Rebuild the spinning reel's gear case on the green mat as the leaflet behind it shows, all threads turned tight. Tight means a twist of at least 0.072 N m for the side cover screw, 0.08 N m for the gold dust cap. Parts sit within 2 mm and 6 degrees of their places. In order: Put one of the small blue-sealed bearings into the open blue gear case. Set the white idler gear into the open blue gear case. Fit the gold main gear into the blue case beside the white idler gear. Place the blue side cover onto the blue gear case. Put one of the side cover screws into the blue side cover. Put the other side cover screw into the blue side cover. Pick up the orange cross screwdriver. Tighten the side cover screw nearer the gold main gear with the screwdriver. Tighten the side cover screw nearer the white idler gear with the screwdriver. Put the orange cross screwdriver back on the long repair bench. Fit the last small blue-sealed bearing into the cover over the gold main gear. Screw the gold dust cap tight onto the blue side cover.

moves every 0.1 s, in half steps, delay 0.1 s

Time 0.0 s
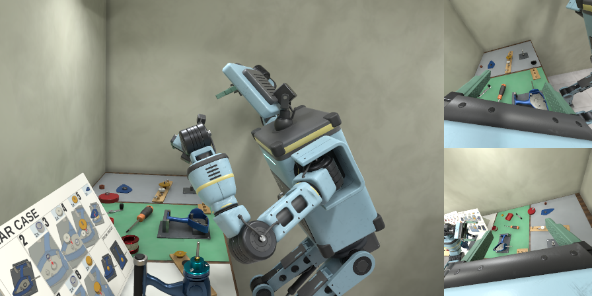C511 R505516632420547464471521593110e573541705 L483561526490541591590543491110e530597448

hold
B504500506
B514502521
B526504538
B533505549
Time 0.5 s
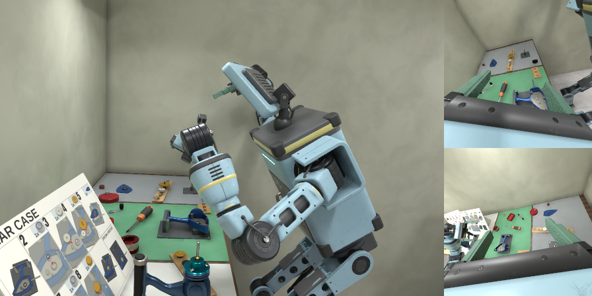C511 R500516628421547461467521592110e566541704 L482560520486541590590544494110e530597445

B534505549
B528504541
B515502524
hold
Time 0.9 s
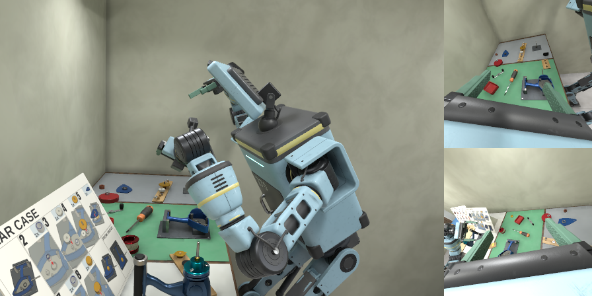C511 R477516609428548450455521587110e533541694 L474561500474541587590543507110e534597433

hold
hold
hold
hold
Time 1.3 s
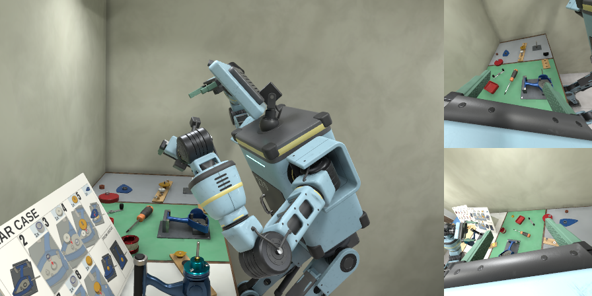C511 R478516610427547450455521586110e531541693 L475560501474541587590543507110e535597432

hold
hold
hold
hold
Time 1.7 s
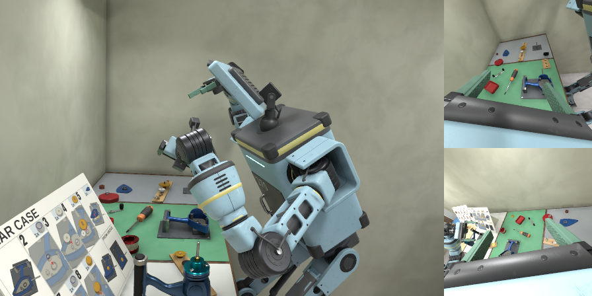C511 R478516610427547450455521586110e531541693 L475560501474541587590543507110e535597432

R500498500
R502488500e506490501 L502488500e503486495
R504472501e513472502 L502470500e507464493
R504458501500500502500e519456503 L502454500500500502500e507448493
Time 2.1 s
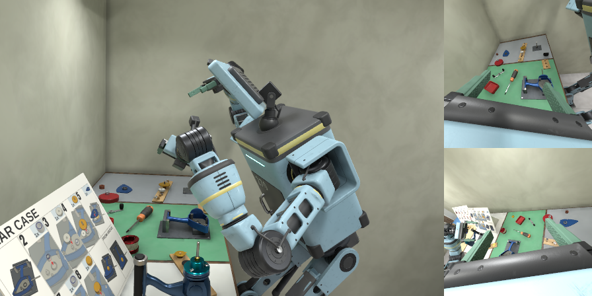C511 R478514609427547450454522586110e532539693 L475559500474541587590543507110e535596432

R502450500e524446500 L500448502e505442495
R500452500e520448500 L500454502e506448497
R500458500e516452501 L500458500e506452499
R500462500e516456501 L500464498e508454501
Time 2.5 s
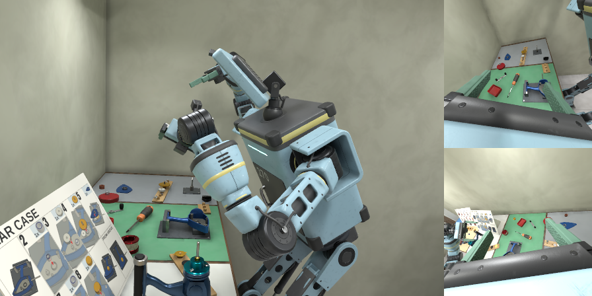C511 R479503610427547450454521586110e536528693 L476547501473541587590544507110e536584430

R498468500e515458503 L500470498e512458500
R496482499500500498500e509466505 L498482498e516466501
R494498499e505484503 L496498499500500498500e512484500
Re500498500
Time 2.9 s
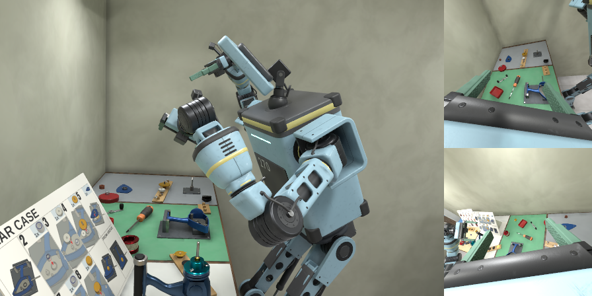C511 R478497610427547450454522586110e539519694 L475542500473541587590544507110e539575430

hold
R502496500 L502496502
hold
hold
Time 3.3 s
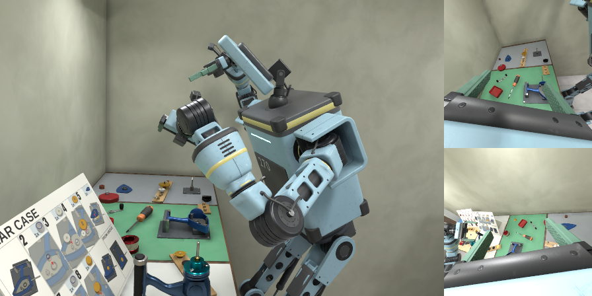C511 R478498609428547450454522586110e539519694 L475543500474541587590543507110e540575430

R498500502
R495502505497502496500
R490504510497502494500
R486508513495502493500
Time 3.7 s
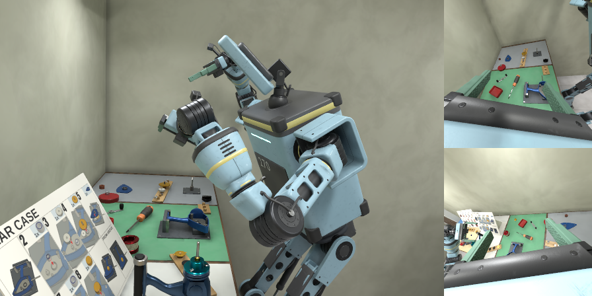C511 R477498610428548450456523586110e539519694 L475543500474541587590543507110e540575430

R481512518492502489500e492516503
R477516520492502487500e492516503
R474520523491504485500e487520504
R470524524489504482500e482524503
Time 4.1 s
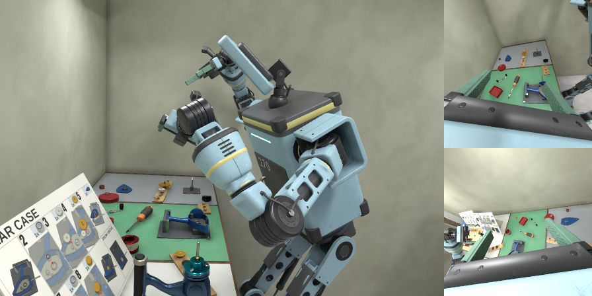C511 R473501613431551448458530586110e537523695 L475543500474541587590543507110e540575430

R466532524488502478500e480528503
R464536525490502477500e478526502
R461542523490504475500e474528501
R459550520489502473500e471530499
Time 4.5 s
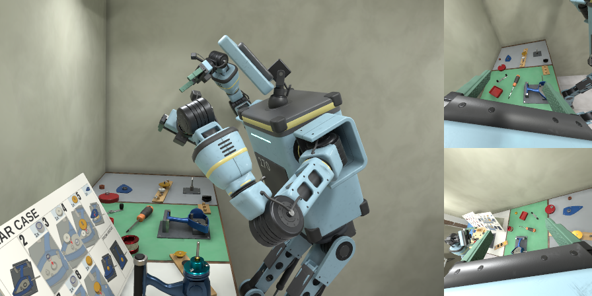C511 R465509619440557445467545583110e532529695 L475543500474541587590543507110e540575430

R458556516489500472500
R457562512490500469500e462534494
R459570507490500467500e462532494
R462574501492498467500e462534491
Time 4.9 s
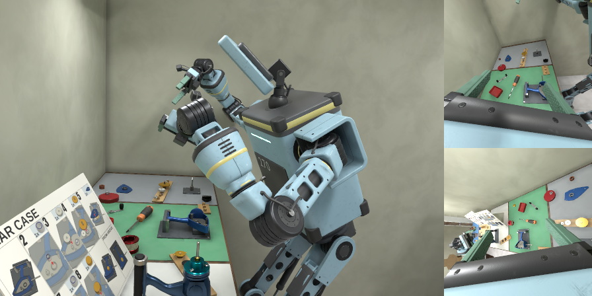C511 R456522622454565440479558579110e525536694 L475543500474541587590543507110e540575430

R464576494494496467500e455534486
R467584488498496464500e452532482 Le502500500
R470586481500494464500e450526480
R473584476500492465500e451526476
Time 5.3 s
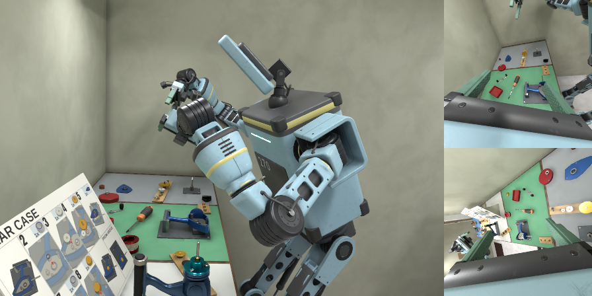C511 R448539620475572436494565576110e515544692 L475543501474541587590543507110e540575430

R479586471504492465500e451524474
R485586470506492464500e450518470
R488582468508490466500e452518468
R492582467511490468500e451512466
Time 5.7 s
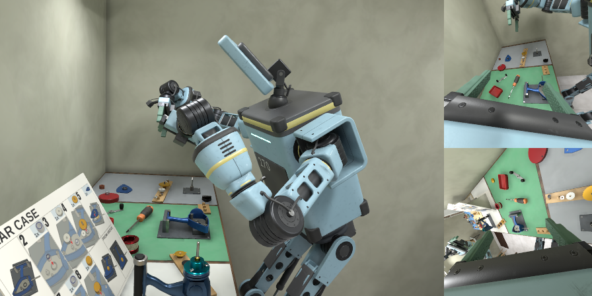C511 R444558614500578437506563578110e504549686 L475542500474541587590543507110e540575430

R498580468515490469500e453506466
R501574471517488471500e455504463
R504568475517488473500e457504461
R506564479518490474500e461502462
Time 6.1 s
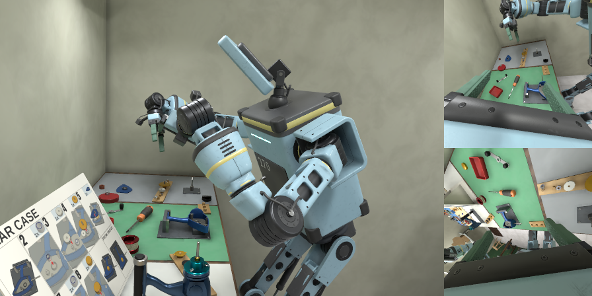C511 R443575607524582448512551585110e494551678 L475542500474541587590543507110e539575430

R507558482520492476500e465494466
R508552486521492480500e465492464
R506546491521492482500e469494465
R505542495521492482500e471490464
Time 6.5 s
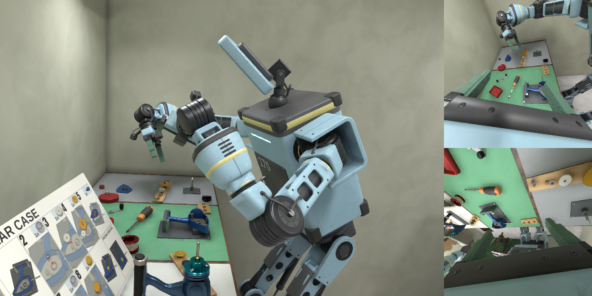C511 R445586604540583461514537592110e486550670 L475543500474541587590543507110e540575430

R506538499522494484500e476490470
R504530501520494488500e479490471
R505524503519494491500e481490473
R503518506517496491500e486488478
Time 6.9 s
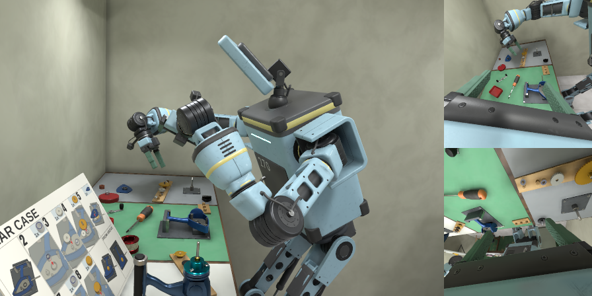C511 R446595603552583479512518598110e480548662 L475543500474541587590543507110e540575430

R501516506517498493500e486490478
R501514506515498493500e486490478
R501510506511498496500e489490484
R501508506509498496500e494494489
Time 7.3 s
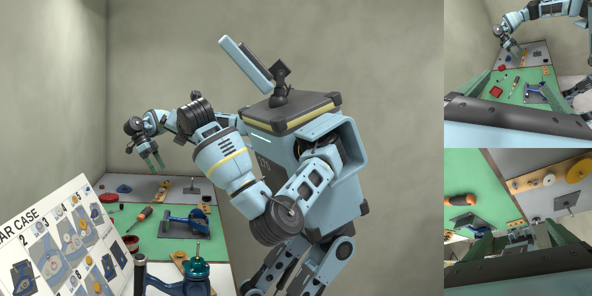C511 R446598605557581490511505599110e477546657 L475543500474541587590543507110e540574430

R499504506508498497500
hold
R500502502502500500500
hold
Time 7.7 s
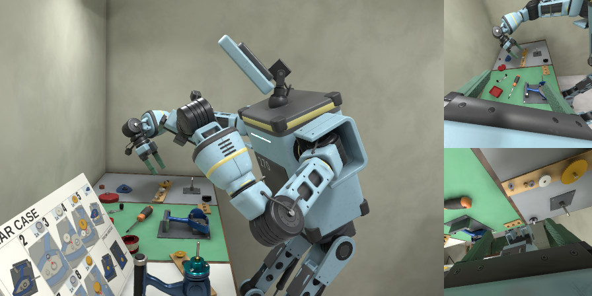C511 R446599606559581494510500599110e476545655 L475543500474541587590543507110e540575430

hold
R498498498501500506488 L504510489491494494489
R496496499500500514467 L508520478481486487469
R494496499500500520500 L514528467472480481500
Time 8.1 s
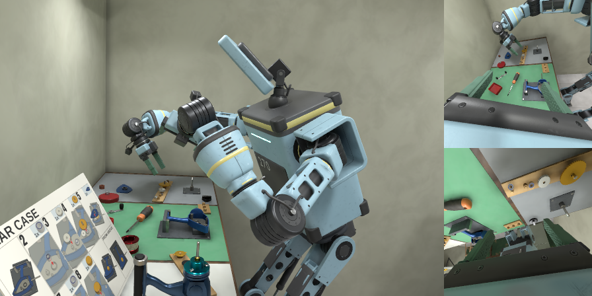C511 R446599606556583494510500599096e476545656 L476544499472546584591540508094e540574430

R492496501500500524466 L519538460465474474472
R490494500501500528500 L520546452460468470500
R490494500501502530469 L523554447456464471485
R488494500502502534500 L526560443455460474500
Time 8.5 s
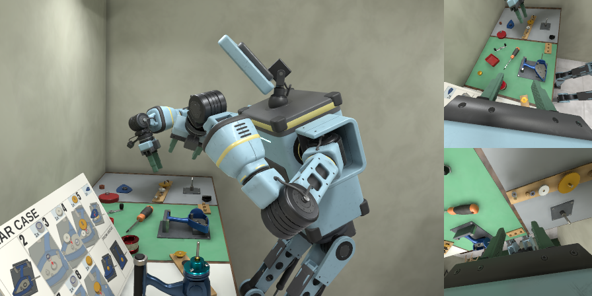C511 R444598606539592495510502599048e479542661 L480553490468572562595525519052e545565424

R484494501503500540481 L526566439453456476500
R480496502503500552500 L528572438454454480500
R478502500504502556500 L530578438456450483500e524482486
R489512498500502512500e505496505 L532584438463450486500e535486482
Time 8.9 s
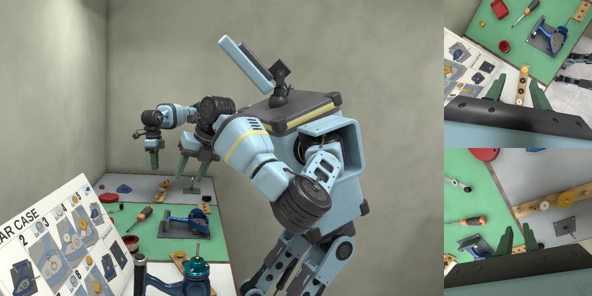C511 R440597606505600496510503599022e484541668 L486569476468592521588520543050e550560420

R504528499497498460500 L530590438472450489500e540502483
R508530497497498436500 L523584447485458495500
R512530498496498432500 L519572460494468499500
R514528498495498440500 L516552473496476501500
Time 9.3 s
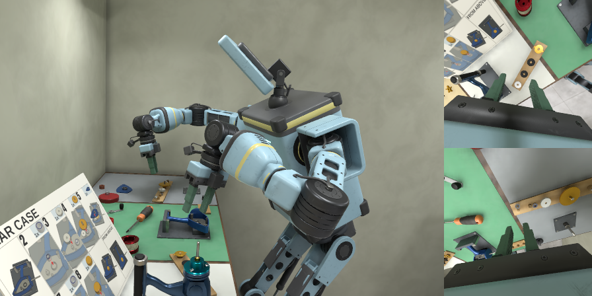C511 R441603606532595495510502599022e481542663 L491587464472596494570524567050e558560416

R512532500498498454500 L511536482498484500500
R506536501499500474500 L506518491500492500500
R502536500500500490500
R500522500
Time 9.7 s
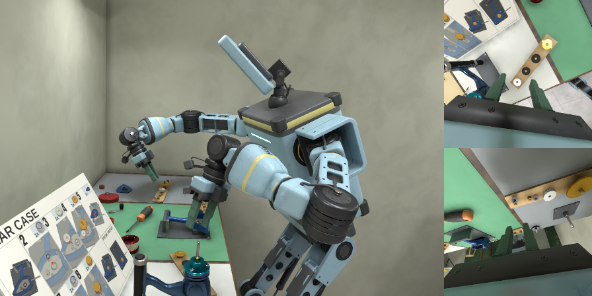C511 R443610606558581494510500600022e474549652 L493594460472596490562525574050e564562415

R500508500
hold
hold
hold
R498530502
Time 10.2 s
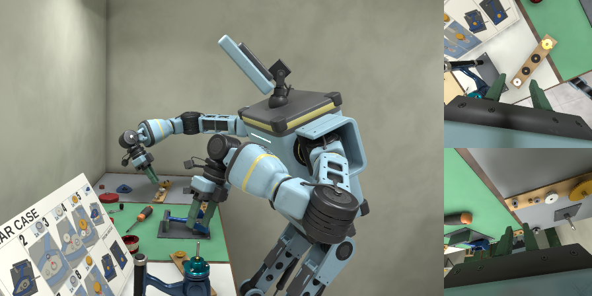C511 R443612605559581494509500600022e473550651 L494594460472596490562525574050e564562415

R498560502
R498568502 L498502500
R498560502
R500546502
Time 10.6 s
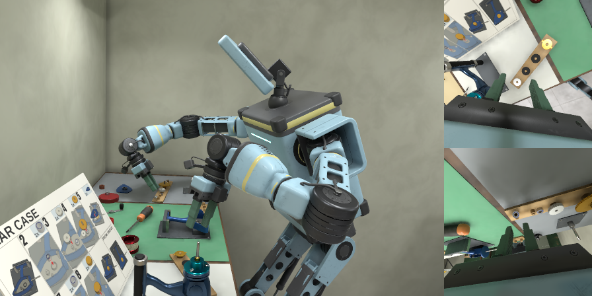C511 R442622606559581494509500600022e473555649 L493594460472596490562525574050e563562415

R500528502
R498514500500500502500
hold
R500500500
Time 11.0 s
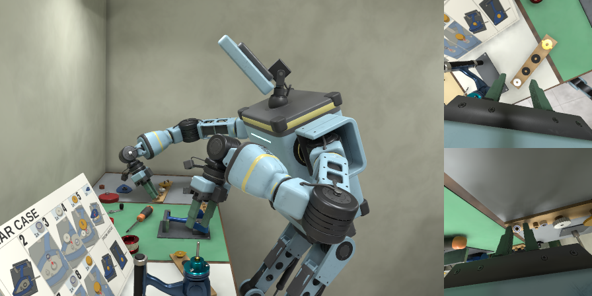C511 R442629606558581494509500600022e473559647 L493594460472596490562525574050e563562415

R502498500500500500478
hold
R500500500
hold
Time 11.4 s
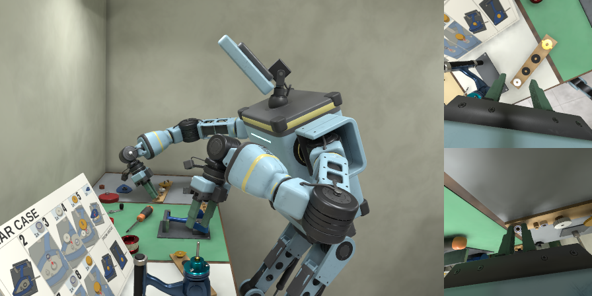C511 R442629606558581494509500600015e473559647 L493594460472596490562525574050e563562415

hold
hold
R500488500
R500474500
R501458496499498506500e503468518
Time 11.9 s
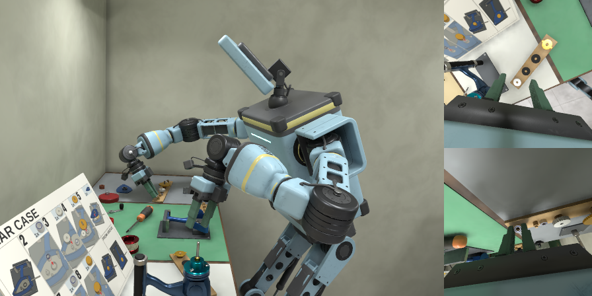C511 R442627606558581494509500600015e473558647 L493594460472596490562525574050e563562415

R504450489499492516500
R509458480498484533500
R515470471496478547500
R518470462494472558500
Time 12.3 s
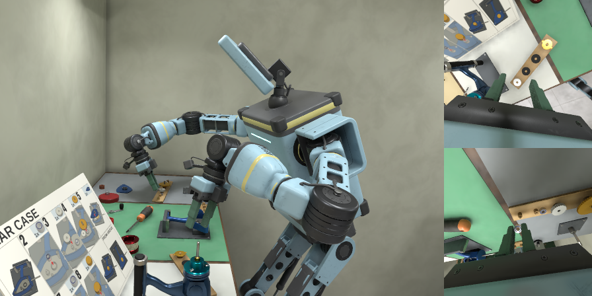C511 R444618603543590498500502600015e475551654 L493594460472596490562525574050e563562415

R519468456493468562500
R525466447493464562500
R532468439492458558500
R544472427493450550500
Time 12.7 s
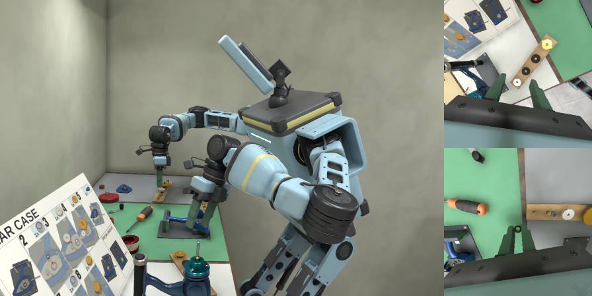C511 R449611592497600497473502596015e481544663 L493594460472596490562525574050e563562415

R554476415495442540500e483488475
R566484405501434528500e469486451
R574494402505430515500e460492434
R580502399507428505500e456494414
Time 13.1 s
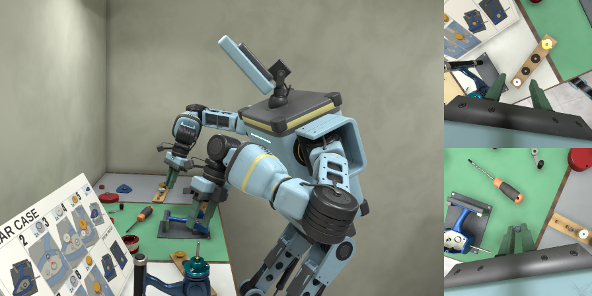C511 R462606573474596487433491574015e478542659 L493593460472596490562526574050e563562415

R584512402508426499500e459498406
R582510402505428493500
R581522406506430487500
R572526416505436485500
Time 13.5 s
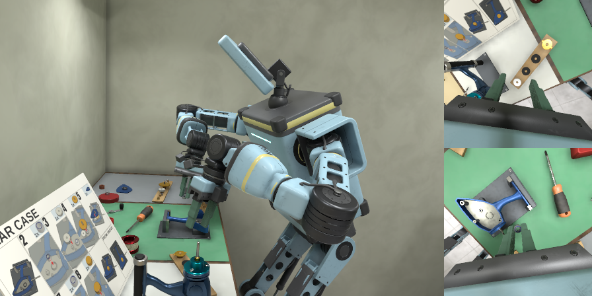C511 R480609552485597481404491527015e469541639 L493594460473596490562525574050e563562415

R561528432503448485500
R539530457502466489500e493516450
R517536481501484494500
R504526497
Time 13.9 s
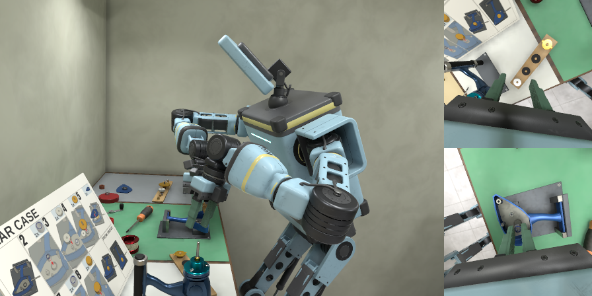C511 R491616539501598482400499493015e465546621 L493594460472596490562525574050e563562415

R500512502
hold
hold
hold
R498520502500504500500
